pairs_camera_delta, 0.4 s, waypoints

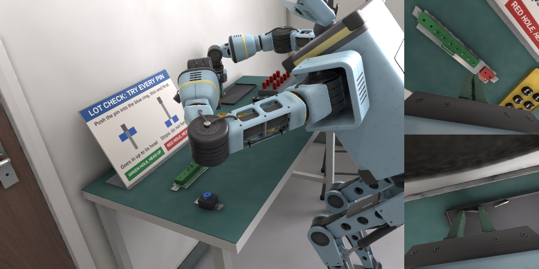R 82 -186 1624, 11 88 47, 54 -45 71, 30. L 28 -12 1103, 16 89 42, 9 -44 89, 4. Base. Camera 575, -16 -89 -44

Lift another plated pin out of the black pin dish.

R: position x=+0 y=-1 z=+0 grip=-4 | L: position x=+10 y=+2 z=+53 rotation rx=+0.2 ry=-1.3 rz=-0.8 grip=-4 | base forward=+0 left=+0 turn_left=+0.0
